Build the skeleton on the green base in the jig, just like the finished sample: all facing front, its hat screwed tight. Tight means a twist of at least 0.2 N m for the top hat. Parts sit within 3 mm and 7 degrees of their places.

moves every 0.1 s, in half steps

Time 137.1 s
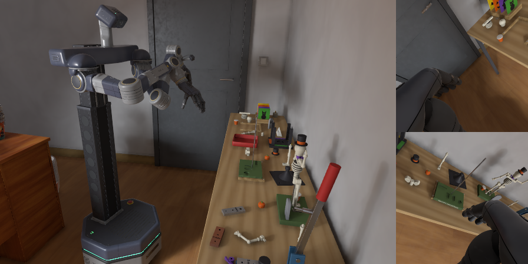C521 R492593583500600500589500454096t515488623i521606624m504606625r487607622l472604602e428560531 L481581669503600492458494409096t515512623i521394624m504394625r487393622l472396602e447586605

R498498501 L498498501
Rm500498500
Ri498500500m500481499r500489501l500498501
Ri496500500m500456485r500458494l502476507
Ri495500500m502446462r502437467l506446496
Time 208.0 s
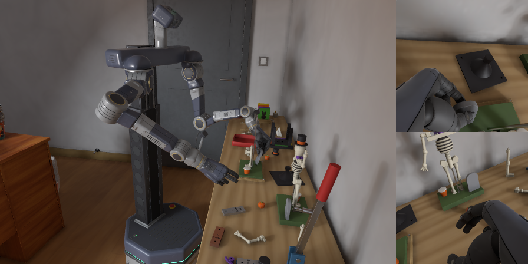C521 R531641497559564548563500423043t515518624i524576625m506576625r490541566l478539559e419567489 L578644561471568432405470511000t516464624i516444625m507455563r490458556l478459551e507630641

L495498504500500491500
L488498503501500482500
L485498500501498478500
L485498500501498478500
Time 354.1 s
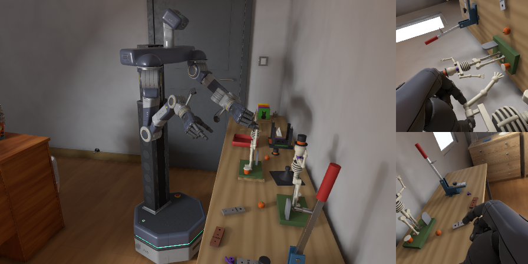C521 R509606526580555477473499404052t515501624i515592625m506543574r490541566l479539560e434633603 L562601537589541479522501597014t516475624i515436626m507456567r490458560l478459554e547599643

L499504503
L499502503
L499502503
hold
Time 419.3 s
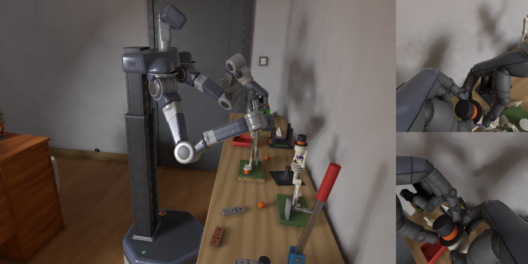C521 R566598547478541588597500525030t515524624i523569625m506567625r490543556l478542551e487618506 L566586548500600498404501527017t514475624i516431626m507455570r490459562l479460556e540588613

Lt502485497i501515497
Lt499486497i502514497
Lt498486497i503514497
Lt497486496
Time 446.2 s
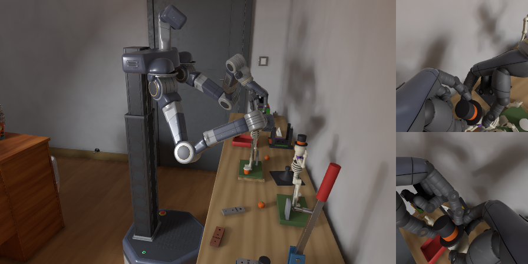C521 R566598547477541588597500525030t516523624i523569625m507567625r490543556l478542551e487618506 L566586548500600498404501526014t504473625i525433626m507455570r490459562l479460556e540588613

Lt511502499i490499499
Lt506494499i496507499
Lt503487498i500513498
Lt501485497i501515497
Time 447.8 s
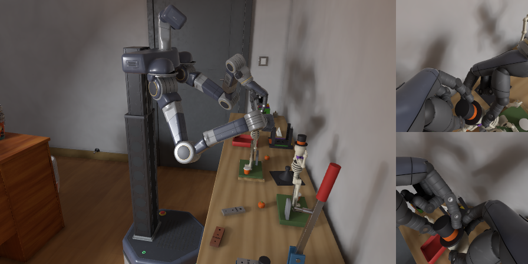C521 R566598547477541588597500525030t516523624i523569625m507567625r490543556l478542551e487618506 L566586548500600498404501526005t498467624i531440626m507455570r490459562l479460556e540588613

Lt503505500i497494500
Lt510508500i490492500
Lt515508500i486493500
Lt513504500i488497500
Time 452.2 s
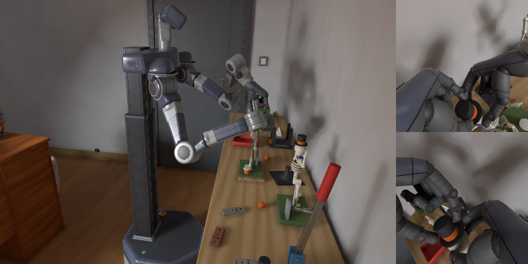C521 R566598547477541588597500525030t515523624i524569625m506567625r490543556l478542551e487618506 L566586548500600498404501527017t514476624i516431625m507455570r490459562l479460556e540588613

Lt503488498i499513498
Lt502485497i501515497
Lt498486497i502514497
Lt498486497
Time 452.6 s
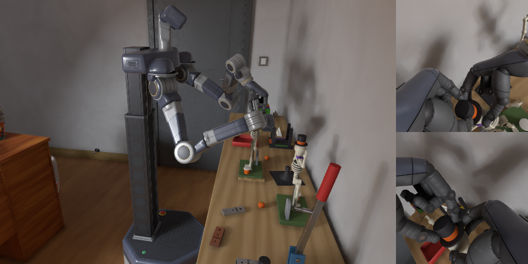C521 R566598547477541588597500525030t515523624i524569625m506567625r490543556l478542551e487618506 L566586548500600497404501527013t513473624i515435626m507455570r490459562l479460556e540588613

Lt498485497i504514496
Lt497484497i505514496
Lt497483497i505515496
Lt497482497i503516496
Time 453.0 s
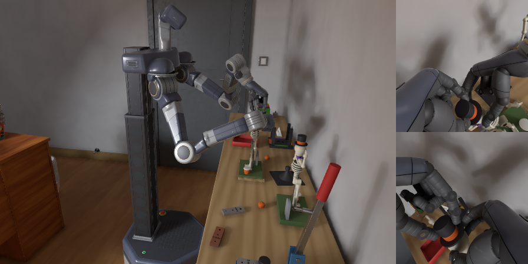C521 R566598547478541588597500525030t515523624i524569625m506567625r490543556l478542551e487618506 L566586548500600497404501526010t507471625i523436626m507455570r490459562l479460556e540588613

Lt499482497i502516496
Lt501482497i500516495
Li498515495
Lt497498500i502501500
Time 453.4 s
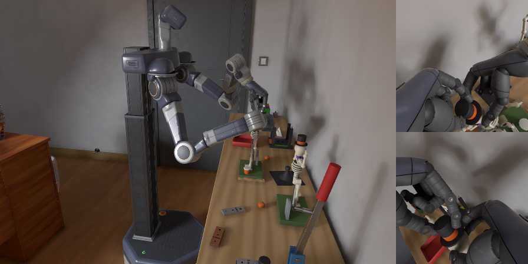C521 R566598547478541588597500525030t515524624i524569626m506567625r490543556l478542551e487618506 L566586548500600498404501526004t500466624i528440626m507455570r490459562l479460556e540588613

Lt495501500i504499500
Lt497502500i504498500
Lt502505500i499495500
Lt509508500i491492500
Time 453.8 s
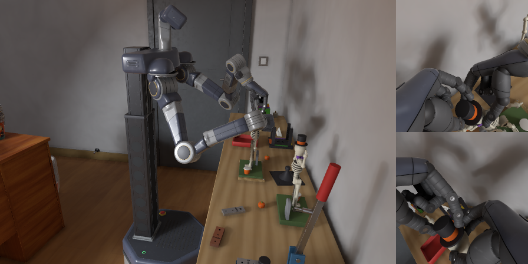C521 R566598547477541588597500525030t515523624i524569626m506567625r490543556l478542551e487618506 L566586548500600498404501526009t499470625i530436626m507455570r490459562l479460556e540588613

Lt514508500i486492500
Lt514506500i487495500
Rt504534488i497480493m500484493 Lt509499499i493502499
Lt504490498i498510498
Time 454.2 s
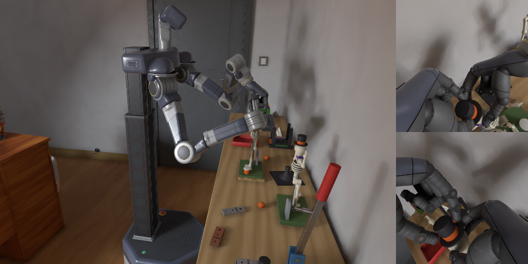C521 R566598547477541588597500525030t515523624i524569625m507567625r490543556l478542551e487618506 L566586548500600498404501527016t514475624i516432625m507455570r490459562l479460556e540588613

Lt502485497i501516497
Lt498485497i501514497
Li502514497
Lt498486496i503514496
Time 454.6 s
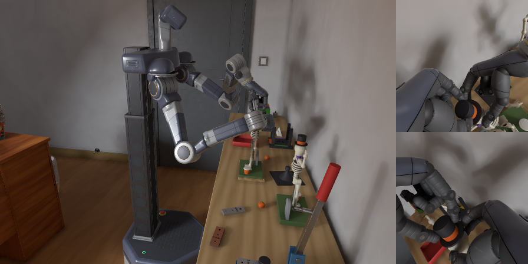C521 R566598547477541588597500525030t515523624i524569625m507567625r490543556l478542551e487618506 L566586548500600497404501527013t513473624i516435626m507455570r490459562l479460556e540588613

Lt497485497i504514496
Lt497484497i505515496
Lt497483497i504515496
Lt498482497i503516496
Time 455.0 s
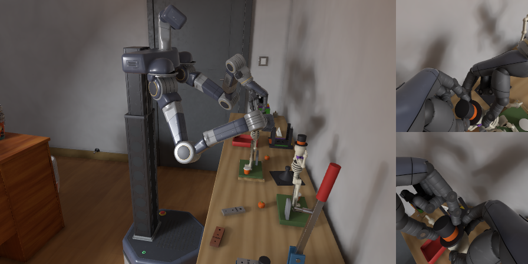C521 R566598547478541588597500525030t515523624i524569625m507567625r490543556l478542551e487618506 L566586548500600497404501526010t506471624i524437626m507455570r490459562l479460556e540588613

Lt500482497i501516496
Lt502482498
Lt497497500i502502500
Lt496500500i503499500
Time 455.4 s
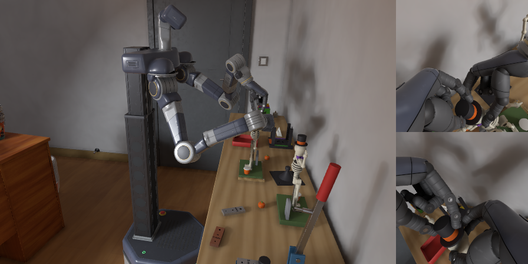C521 R566598547478541588597500525030t515523624i524569625m507567625r490543556l478542551e487618506 L566586548500600498404501526005t500468625i529440626m507455570r490459562l479460556e540588613

Lt496501500i504498500
Lt499503499i501496499
Lt506506500i495493500
Lt513508500i488492500
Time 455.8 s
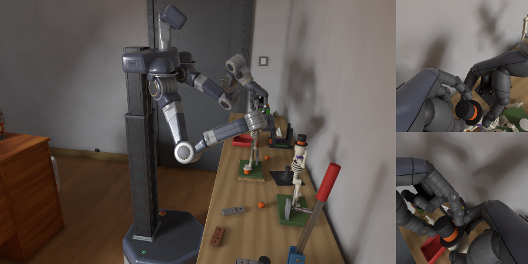C521 R566598547477541588597500525030t515523624i524569625m507567625r490543556l478542551e487618506 L566586548500600498404501526012t501472625i528434626m507455570r490459562l479460556e540588613

Lt515507500i486494500
Lt511502499i490500499
Lt505494499i495507499
Lt502487498i499514498
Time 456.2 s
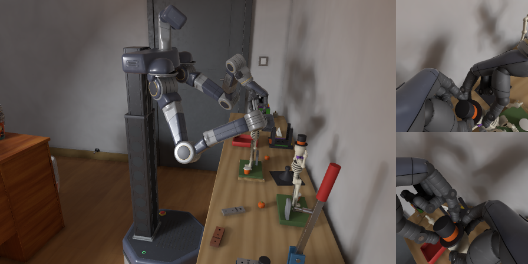C521 R566598547477541588597500525030t515523624i524569625m507567625r490543556l478542551e487618506 L566586548500600498404501527014t514474624i515434625m507455570r490459562l479460556e540588613

Lt501484497i501515497
Lt498486497i502514497
Lt498486496i503514496
Lt497485496i504514496
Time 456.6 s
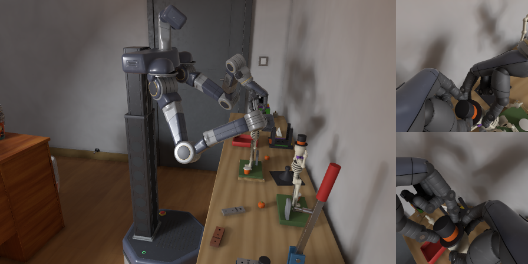C521 R566598547477541588597500525030t515523624i524569625m507567625r490543556l478542551e487618506 L566586548500600497404501527013t512473624i516435626m507455570r490459562l479460556e540588613

Lt497484497i505515496
Lt497483497i505515496
Lt498482497i504516496
Lt499482497i502516496
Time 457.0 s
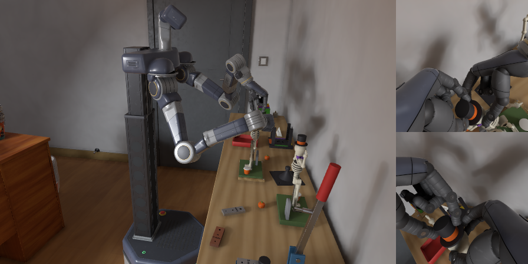C521 R566598547478541588597500525030t515523624i524569625m507567625r490543556l478542551e487618506 L566586548500600497404501526008t504470624i525437626m507455570r490459562l479460556e540588613

Lt501482497i500516495
Rt505534488
Lt497499500i503501500
Lt495502500i504498500
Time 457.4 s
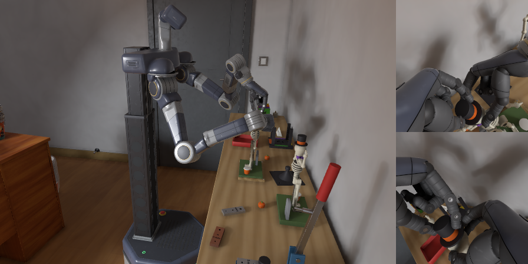C521 R566598547477541588597500525030t516523624i524569625m507567625r490543556l478542551e487618506 L566586548500600498404501526005t499467624i530440626m507455570r490459562l479460556e540588613

L499500503t497503500i503497500
Lt503505500i497494500
Lt511508500i490492500
Lt515508500i486493500
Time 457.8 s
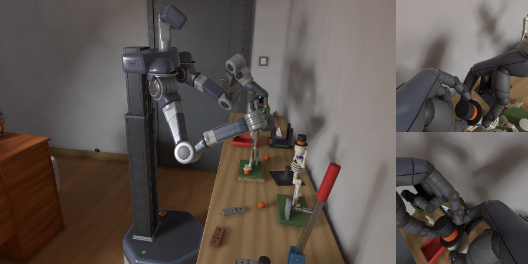C521 R566598547477541588597500525030t516523624i524569625m507567625r490543556l478542551e487618506 L566586548500600498404501526015t505474624i524432626m507455570r490459562l479460556e540588613

Lt513504500i488497500
Lt507497499i493504499
Lt503489498i498511498
Lt502485497i501515497
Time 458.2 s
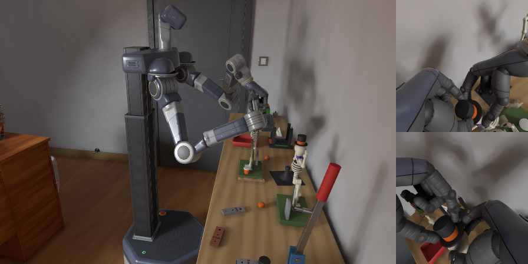C521 R566598547478541588597500525030t516523624i524569625m507567625r490543556l478542551e487618506 L566586548500600498404501527014t514473624i515434625m507455570r490459562l479460556e540588613

Lt498485497i502514497
Li503514497
Lt498485497i504514496
Lt497485497i504514496
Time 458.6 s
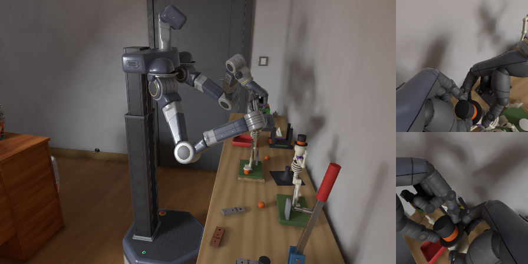C521 R566598547478541588597500525030t516523624i524569625m507567625r490543556l478542551e487618506 L566586548500600497404501526012t511473624i518435626m507455570r490459562l479460556e540588613

Lt497484497i504515496
Lt498483497i504515496
Lt499482497i503516496
Lt501482497i501516495
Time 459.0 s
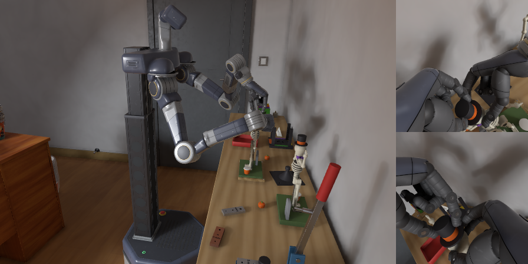C521 R566598547478541588597500525030t516523624i524569625m507567625r490543556l478542551e487618506 L566586548500600498404501526007t503469624i526438626m507455570r490459562l479460556e540588613

Li499515496
Lt497497500i503502500
Lt496501500i504499500
Lt496501500i504498500
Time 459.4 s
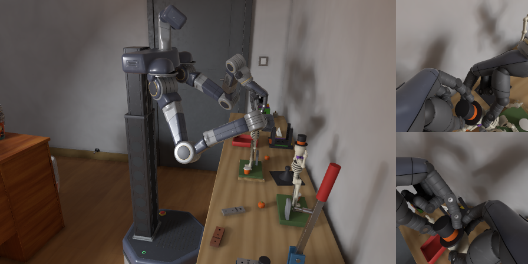C521 R566598547478541588597500525030t516523624i524569625m507567625r490543556l478542551e487618506 L566586548500600498404501526005t498468624i531440626m507455570r490459562l479460556e540588613

Lt500504500i499495500
Lt507507500i492492500
Lt514508500i487492500
Lt514506500i486495500
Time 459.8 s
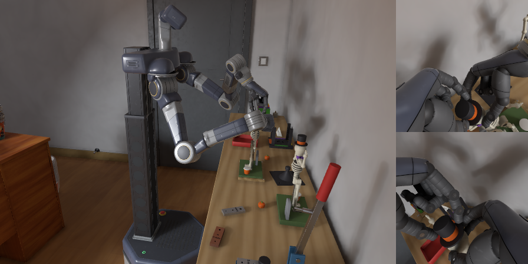C521 R566598547478541588597500525030t516523624i524569625m507567625r490543556l478542551e487618506 L566586548500600498404501527017t508475625i521431626m507455570r490459562l479460556e540588613

Lt509500499i491501499
Lt505492498i497509498
Lt503486497i501514497
Lt499485497i502515497
hold
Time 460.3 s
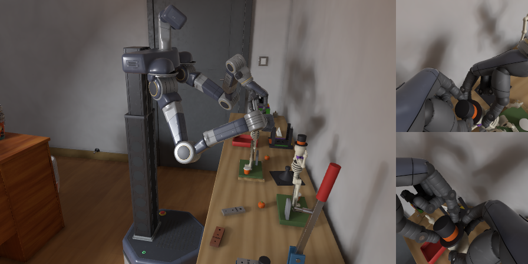C521 R566598547478541588597500525030t516523624i524569625m507567625r490543556l478542551e487618506 L566586548500600498404501527013t513473624i516434625m507455570r490459562l479460556e540588613

Lt498486497i503514497
Lt498485497i504514496
Lt497484497i504515496
Lt498483497i504515496
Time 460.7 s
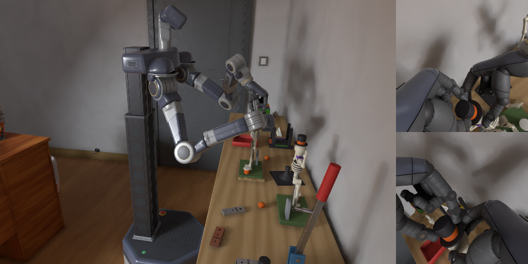C521 R566598547478541588597500525030t516523624i524569625m507567625r490543556l478542551e487618506 L566586548500600497404501526012t509472624i520435626m507455570r490459562l479460556e540588613

Lt498482497i503516496
Lt500482497
Lt502482498i499516496
Lt497496500i503503500
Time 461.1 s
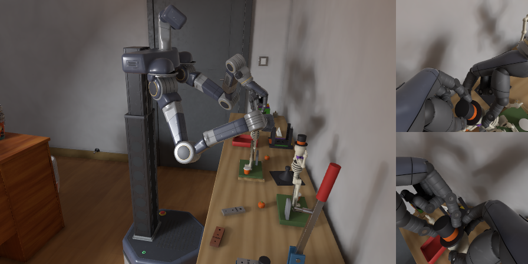C521 R566598547478541588597500525030t516523624i524569625m507567625r490543556l478542551e487618506 L566586547500600497404501527005t501468624i527439626m507455570r490459562l479460556e540588613

Lt496499500i504501500
Lt496501499i505498499
Lt499502499i502497499
Ri498481494m498484493 Lt505506500i496493500
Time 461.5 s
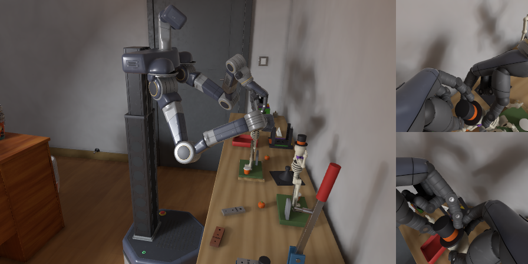C521 R566598547477541588597500525030t516523624i524569625m507567625r490543556l478542551e487618506 L566586548500600498404501526006t497468624i532438626m507455570r490459562l479460556e540588613

Lt512508500i489492500
Lt515507500i486493500
Lt512503500i489498500
Lt506495499i494506499
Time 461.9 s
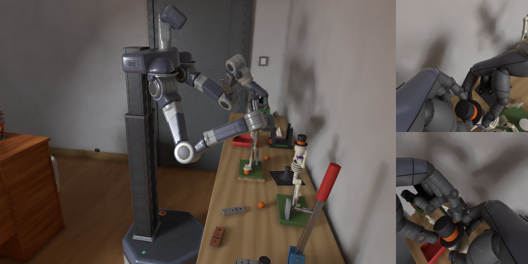C521 R566598547478541588597500525030t515523624i524569625m505566625r490543556l478542551e487618506 L566586548500600498404501527018t513476624i517430626m507455570r490459562l479460556e540588613

Lt503488498i499513498
Lt501485497i501515497
Lt498486497i502514497
Lt498486497i503514496
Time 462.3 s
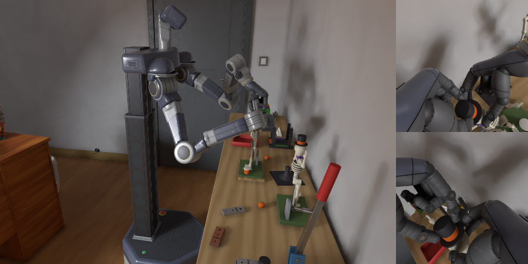C521 R566598547478541588597500525030t515523624i524569625m505566625r490543556l478542551e487618506 L566586548500600497404501527013t514473624i515434626m507455570r490459562l479460556e540588613

Lt497485497
Lt497484497i504514496
Rt503534488m501485494 Lt497483497i505515496
Lt497482497
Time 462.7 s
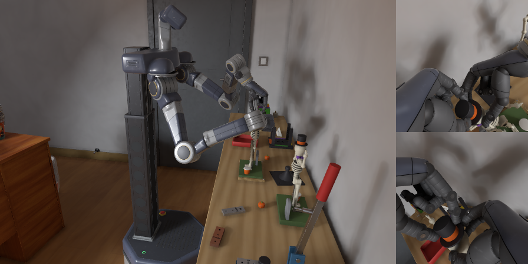C521 R566598547478541588597500525030t515523624i524569625m505567625r490543556l478542551e487618506 L566586548500600498404501526011t508472625i521435626m507455570r490459562l479460556e540588613

Lt499482497i502516496
Lt501482497i500516496
Li499516495
Lt496498500i503502500
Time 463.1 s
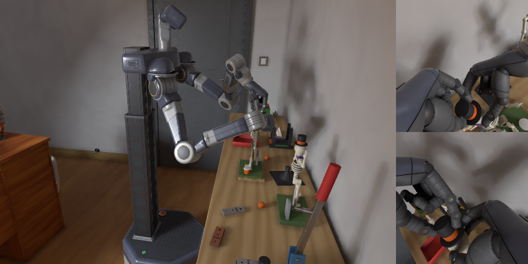C521 R566598547478541588597500525030t515523624i525569625m506567625r490543556l478542551e487618506 L566586548500600498404500526004t501467624i528440626m507455570r490459562l479460556e540588613

Lt495501500i504499500
Lt496502500i503497500
Lt502504500i499495500
Lt509507500i492492500
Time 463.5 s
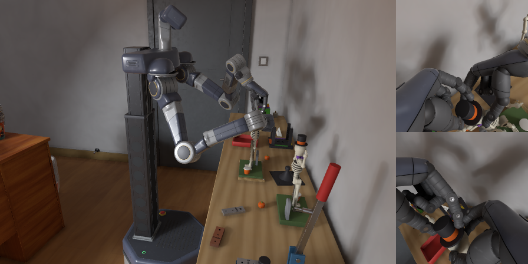C521 R566598547477541588597500525030t515523624i525569625m506567625r490543556l478542551e487618506 L566586548500600498404501526008t497469625i531437626m507455570r490459562l479460556e540588613

Lt514508500i486493500
Lt514506499i487495499
Lt509499499i492502499
Lt504490498i497510498
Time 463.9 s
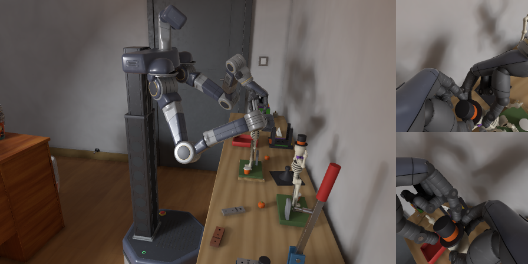C521 R566598547477541588597500525030t515523624i525569625m506567625r490543556l478542551e487618506 L566586548500600498404501527018t514476624i516431625m507455570r490459562l479460556e540588613

Lt502485497i501515497
Lt498485497i502514497
Rt505534488m499484493 Li503514497
hold
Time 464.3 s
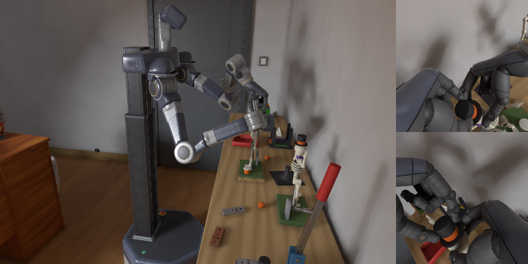C521 R566598547477541588597500525030t515523624i525569625m506567625r490543556l478542551e487618506 L566586548500600497404501527013t513473624i516434626m507455570r490459562l479460556e540588613

Lt497485496i504514496
Lt497484497i504515496
Lt497483497i505515496
Lt498482497i503516496
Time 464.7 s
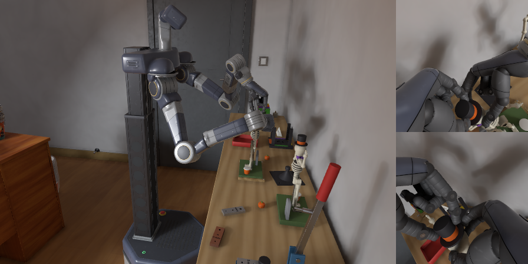C521 R566598547478541588597500525030t515523624i524569625m506567625r490543556l478542551e487618506 L566586548500600497404501526011t507472624i522436626m507455570r490459562l479460556e540588613

Lt499482497i501516496
Lt502482498i499516496
Lt496496500i503503500
Lt496499500i504500500
